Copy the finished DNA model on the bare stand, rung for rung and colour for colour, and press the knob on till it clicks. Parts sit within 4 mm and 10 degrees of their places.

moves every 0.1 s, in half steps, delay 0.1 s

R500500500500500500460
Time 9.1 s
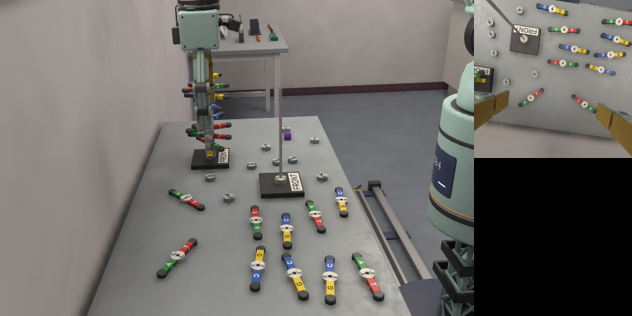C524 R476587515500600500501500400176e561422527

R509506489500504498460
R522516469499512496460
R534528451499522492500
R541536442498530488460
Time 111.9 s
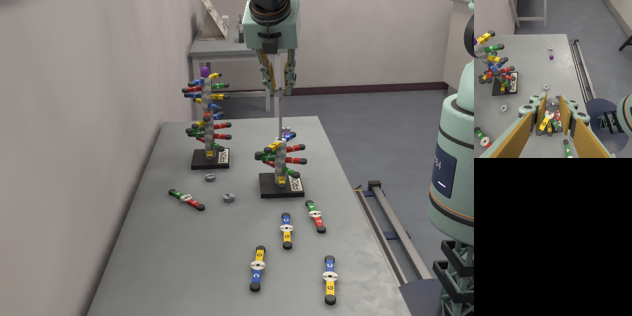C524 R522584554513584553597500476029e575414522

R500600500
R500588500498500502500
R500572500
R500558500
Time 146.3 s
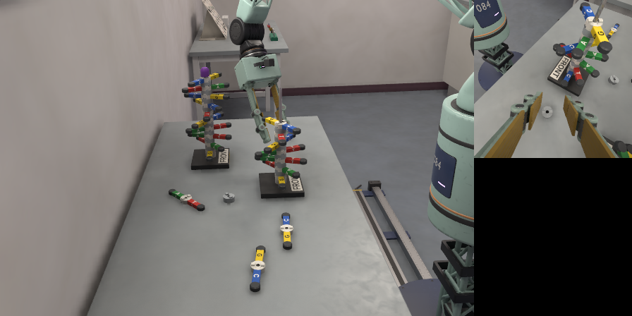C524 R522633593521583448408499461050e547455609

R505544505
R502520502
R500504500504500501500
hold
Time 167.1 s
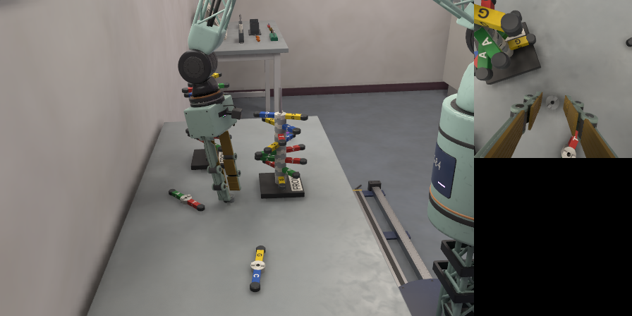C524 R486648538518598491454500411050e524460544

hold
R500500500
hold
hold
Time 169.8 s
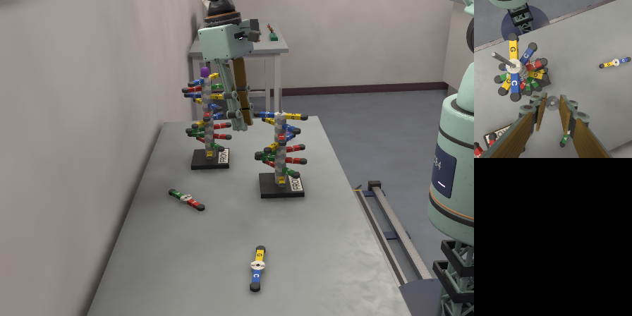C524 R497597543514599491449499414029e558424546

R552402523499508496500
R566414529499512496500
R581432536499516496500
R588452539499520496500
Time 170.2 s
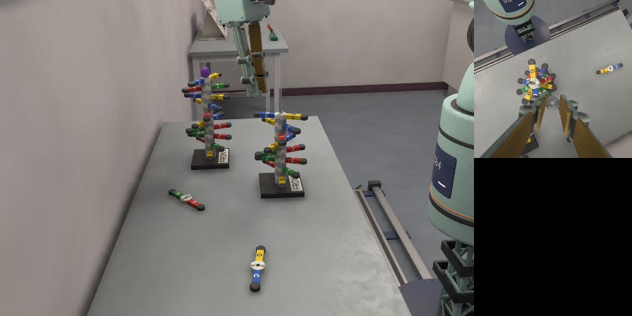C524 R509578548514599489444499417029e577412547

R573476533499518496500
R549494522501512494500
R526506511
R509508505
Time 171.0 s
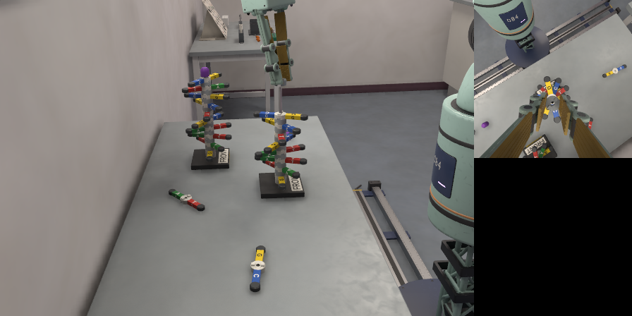C524 R523574554515598487435500424029e590405551

hold
R500506500
R500510500
R498512500
R500512500
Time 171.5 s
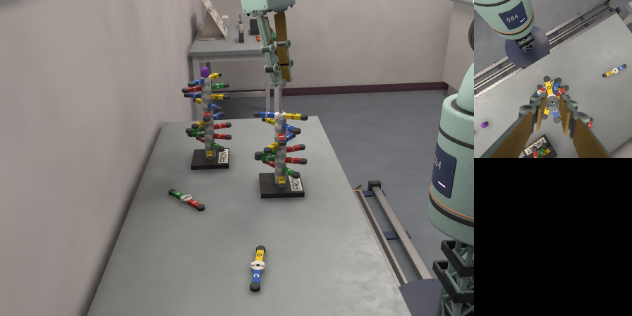C524 R523575554514598487435500424029e589406551

R500512500
R500512500
R500508500
R500504500
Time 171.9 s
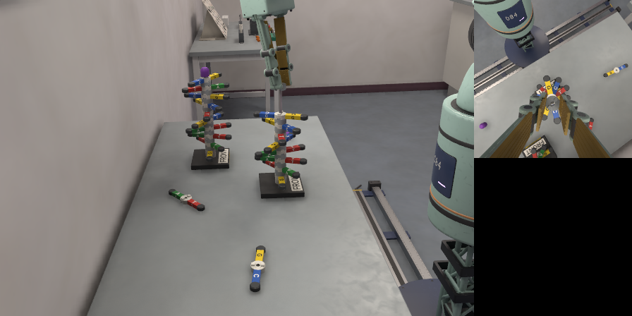C524 R523578554515598487435500424029e587407551

hold
hold
R500528500
R500556500
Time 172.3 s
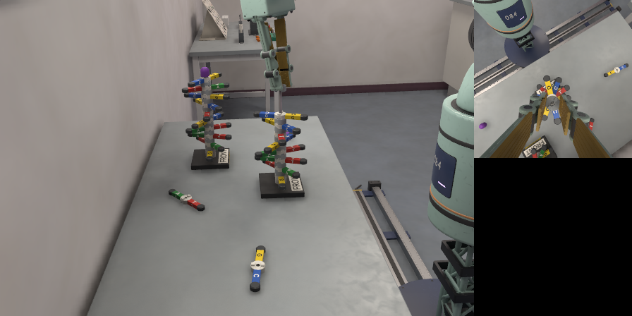C524 R523578554514598487435500424029e587407551

R498572500
R500560500
R500546500
R500530500
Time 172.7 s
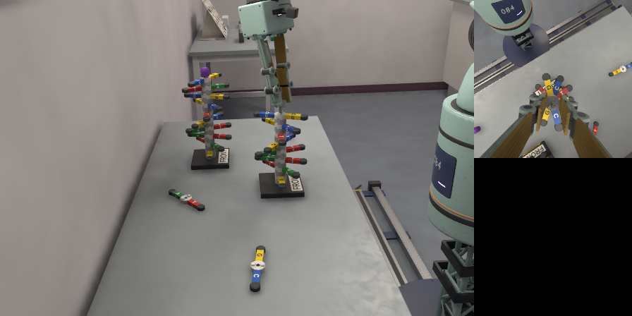C524 R523591554515598487435500424029e578412553

R500514500
hold
R500502500
hold
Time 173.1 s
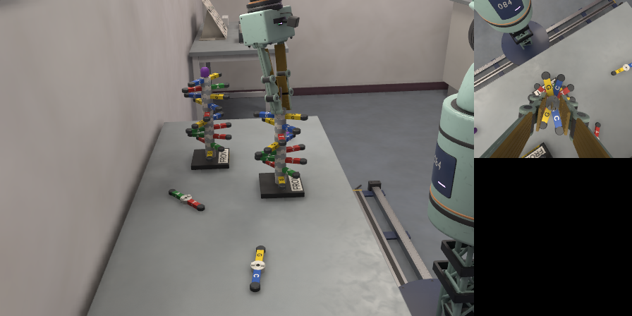C524 R523594554514598487435500424029e575413554

R500500500
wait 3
R500500500500500500521
hold
hold
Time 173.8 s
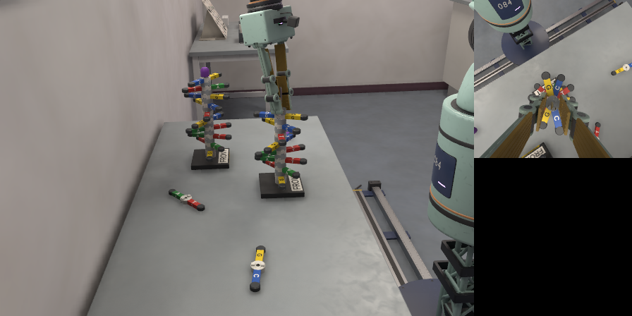C524 R523594554514598487435500424031e575413553

hold
R498498500
R485484510
R468466520
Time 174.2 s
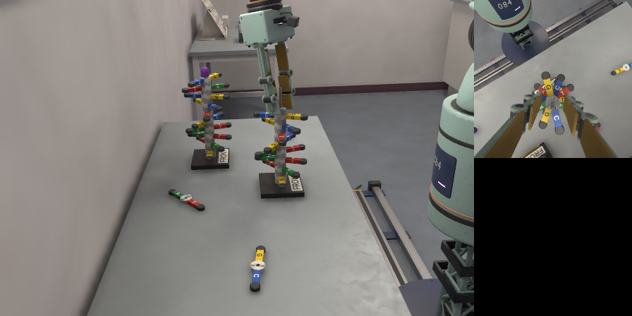C524 R522594554514598487435500424050e575413553

R449458525502502500500
R432464521502502502500
R417486511
R409508502502502502500
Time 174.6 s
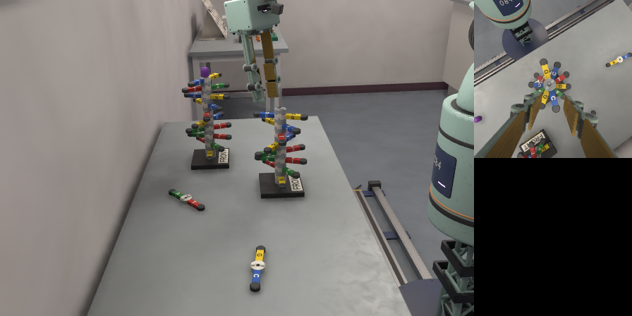C524 R511586559514598488434500425050e576413555

R404536489503502504500
R405554480505502505500
R406570476505502507500
R409578472505502509500
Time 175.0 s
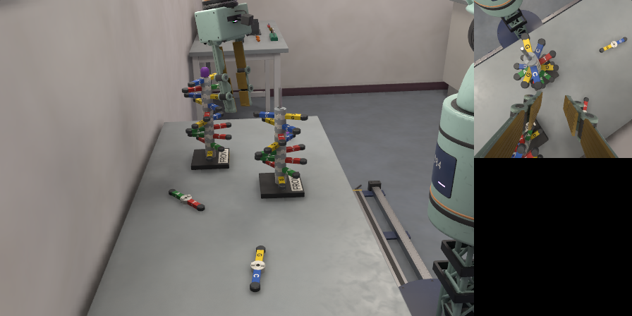C524 R492594556513599490433501426050e562422554

R417582471506504511500
R423584468506504511500
R427588465506504511500
R429592465506504513500
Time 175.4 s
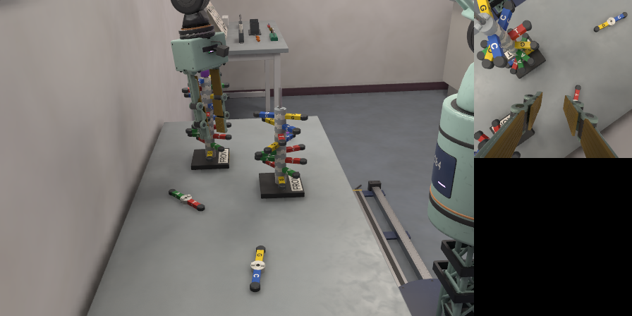C524 R475611551509599493431502427050e545435550

R433594465508504513500
R437594464508506513500
R443592465506508511500
R454586470505508509500
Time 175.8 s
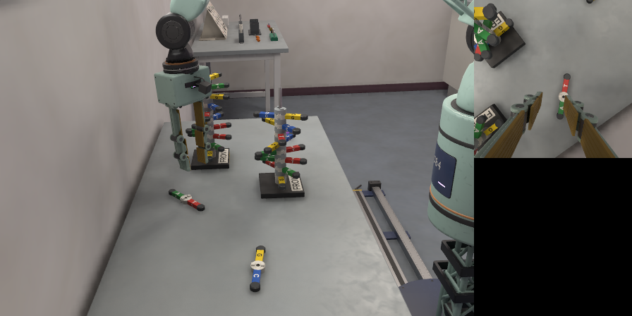C524 R461629543504600498429502430050e531449544

R469568478503504508500
R484544488501502508500
R496520497
hold
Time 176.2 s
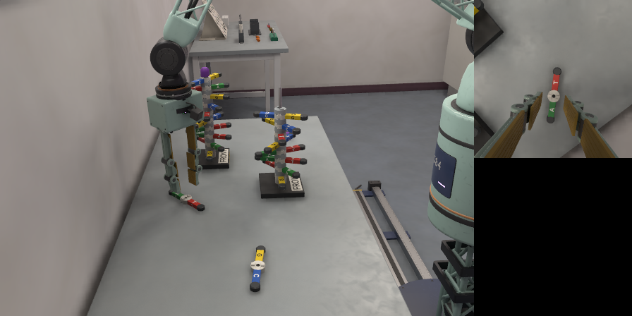C524 R456641540501600500426501432050e523460540

hold
hold
R502522498
R502544498
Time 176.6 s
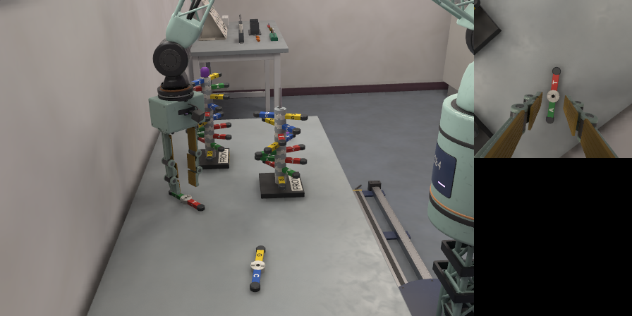C524 R456642540500600500426500432050e523460540

R502550498
R500536498
R500516500
R500508500
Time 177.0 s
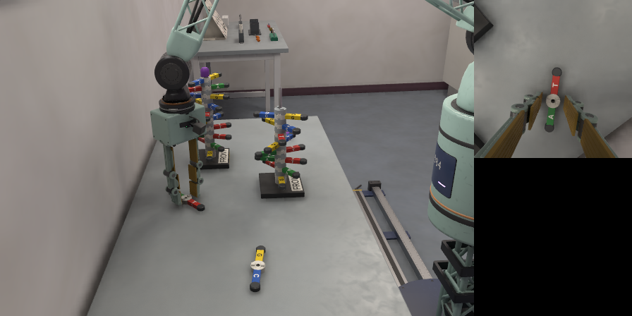C524 R456651539500600500426500432050e519466539

hold
hold
R500500500500500500470
hold
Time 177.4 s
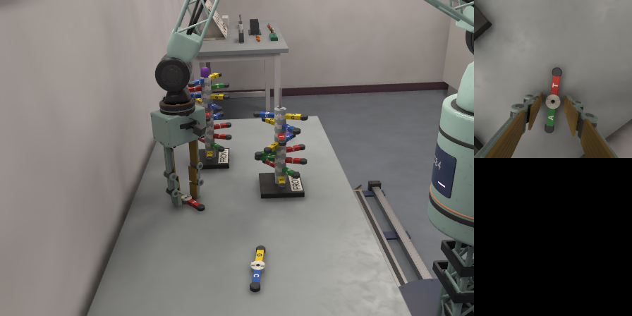C524 R456651539500600500426500432050e519466539

hold
hold
hold
hold
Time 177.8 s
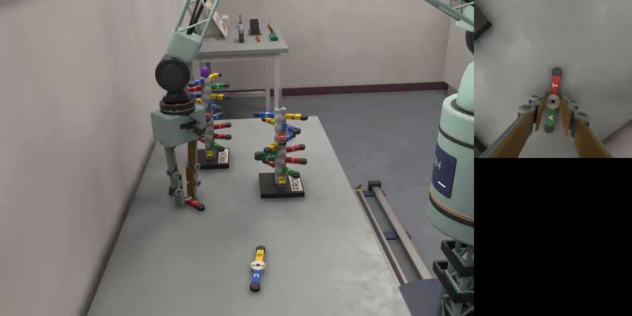C524 R456651539500600500426500432031e519466539

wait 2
R504478501500508500500
R510456503500516500500
R519432506500526500500
R525426507500534498500
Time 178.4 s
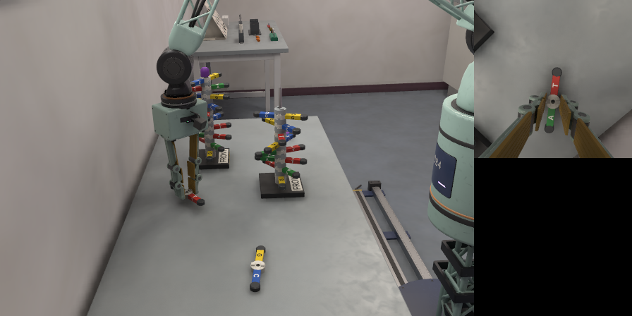C524 R457645540499600500422499438031e521463540

R533420508499538496500
R538418509499538496500
R542420511500538498500
R546416512500540498500
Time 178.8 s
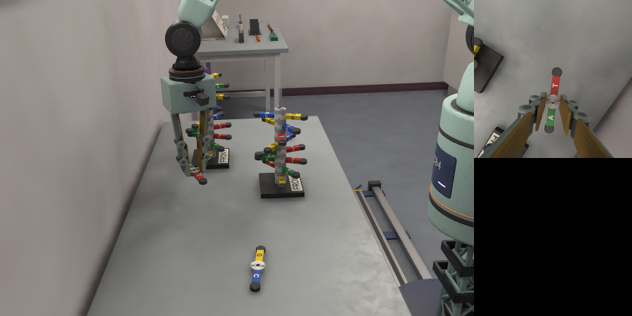C524 R464629541499600500408499461031e531449541

R552414511500540498500
R558414512499538496500
R565414516499538496500
R567412515499538496500
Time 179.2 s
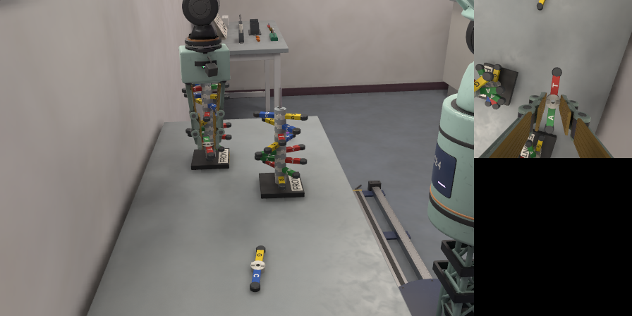C524 R475611544498600500401498488031e546434542

R571414515499538496500
R573418517499538494500
R573426517499538494500
R573430517499538494500
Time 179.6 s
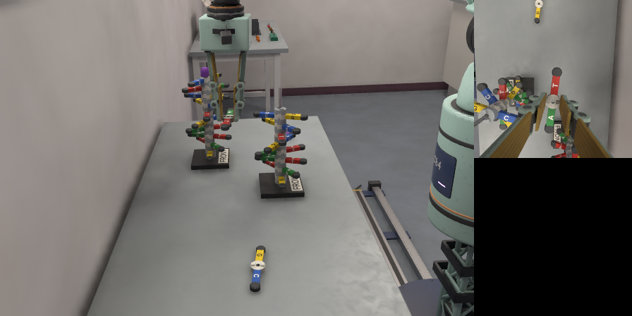C524 R490594547498600500401498516031e564419544

R569438515501538496500
R565444516501538496500
R560454512501538496500
R556460511499540496500
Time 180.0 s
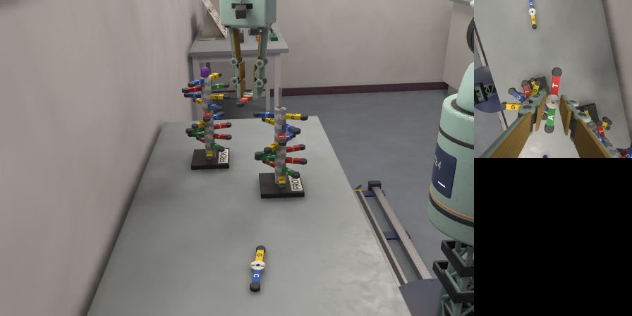C524 R504581550498600500409498542031e581409545

R548468510499540496500
R544474510499538496500
R538480509499538496500
R533484508500538498500
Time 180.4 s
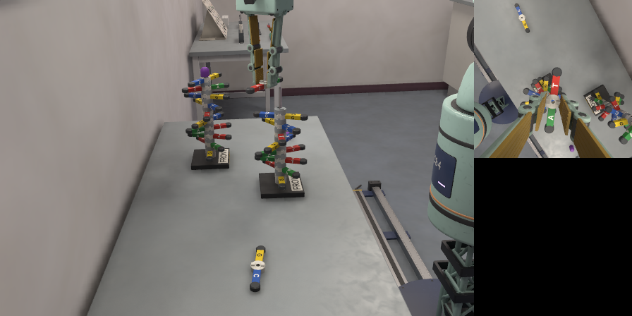C524 R514575552499600500425499566031e593404545

R529488506500538498500
R525490505500538498500
R521494505500538498500
R517500504502538498500
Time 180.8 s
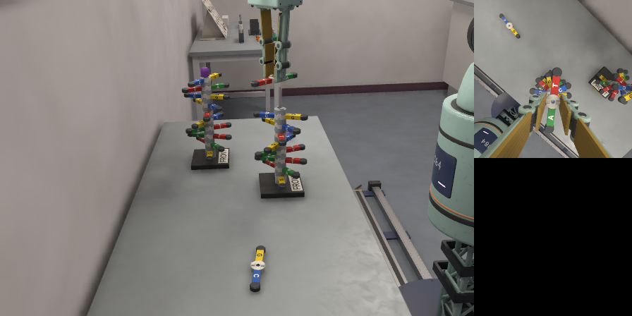C524 R519572553499600500446500584031e599401545

R514504502502534498500
R510506503500528500500
R506508501500520500500
R502510502500512500500
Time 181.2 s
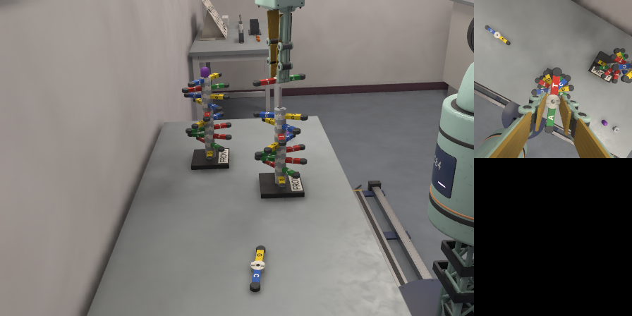C524 R522573554500600500466500594031e601401545

R500508500
hold
hold
hold
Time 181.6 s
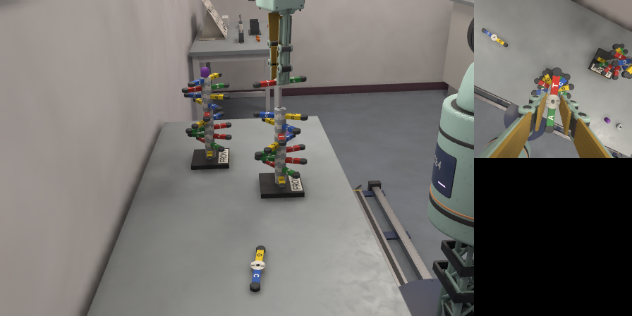C524 R522575554500600500470500595031e600401546

R500502500
R500506500500502500500
R502510500
R502512500
R500512500
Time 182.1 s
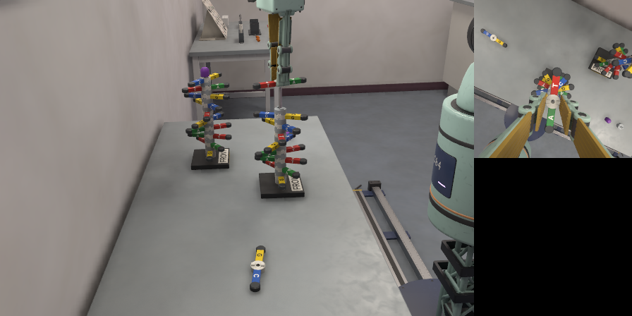C524 R522576554500600500471500596031e599402546

R500512500
R500512500
R500510500
hold
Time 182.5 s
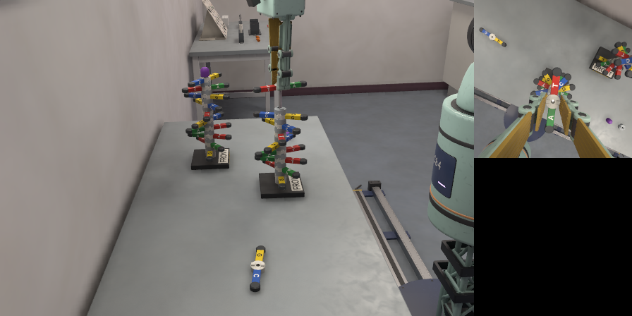C524 R523578554500600500470500596031e597402546

hold
hold
R500500500
R500508500
